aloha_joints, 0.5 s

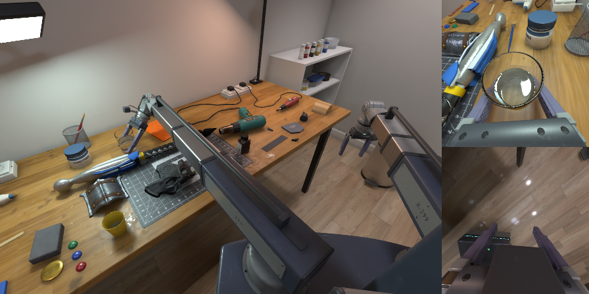R joints 9 81 125 0 -90 -9, 649 -260 681, 0 0 -100, 0 -100 0, 80. L joints 41 186 202 -49 -103 -79, 493 784 766, -65 41 -64, 54 84 0, 70. Torso joints 430. Camera -158 262 1313, 78 11 -62, 12 -99 -2
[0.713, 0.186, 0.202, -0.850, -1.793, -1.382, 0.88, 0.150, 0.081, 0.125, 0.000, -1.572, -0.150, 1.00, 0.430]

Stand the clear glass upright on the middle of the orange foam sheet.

[0.713, 0.186, 0.202, -0.851, -1.791, -1.379, 0.75, 0.150, 0.081, 0.125, 0.000, -1.572, -0.150, 1.00, 0.446]
